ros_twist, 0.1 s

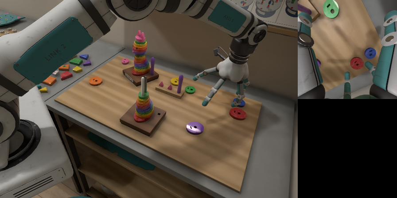R 744 -62 89, 2 9 -100, 43 -90 -8, 145, tips 0 -115 131, 112 -36 129, 37 51 147, -37 51 146, -112 -36 129. Base. Camera 157 -409 570, 44 62 -65, 83 -56 3

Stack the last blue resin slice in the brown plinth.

twist: {linear: {x: 0.036, y: -0.051, z: -0.021}, angular: {x: -0.05, y: -0.02, z: 0.78}}
gripper: {position: 0.148}
thumb: {thumb_x: 0.000, thumb_y: -0.007, thumb_z: -0.015}
index: {index_x: 0.000, index_y: 0.000, index_z: 0.000}
middle: {middle_x: 0.000, middle_y: 0.000, middle_z: 0.000}
ring: {ring_x: 0.000, ring_y: 0.000, ring_z: 0.000}
little: {little_x: 0.000, little_y: 0.000, little_z: 0.000}
cmd_vel: {linear: {x: 0.000, y: 0.000}, angular: {z: 0.00}}
